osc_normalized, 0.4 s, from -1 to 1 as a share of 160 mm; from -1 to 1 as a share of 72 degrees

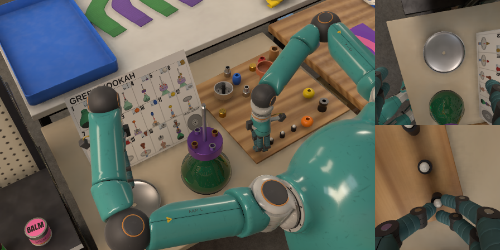R 375 -46 39, 0 0 -100, -93 37 0, 2, tips 0 -10 145, 12 12 146, -12 4 145. L 453 404 273, 1 0 -100, 93 -36 1, 126, tips 0 75 145, 12 -74 147, -12 -74 147. Base. Camera -228 661 1231, 53 -37 -76, -63 -78 -5

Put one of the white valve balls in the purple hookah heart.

[0.001, 0.000, 0.035, 0.000, 0.000, 0.000, 1.00, 0.000, 0.007, 0.001, 0.000, 0.000, 0.000, 0.000, 0.000, 0.000, 0.000, 0.000, 0.000, 0.000, 0.000, 0.000, -1.00, 0.000, 0.000, 0.000, 0.000, 0.000, 0.000, 0.000, 0.000, 0.000, 0.000, 0.000, 0.000]
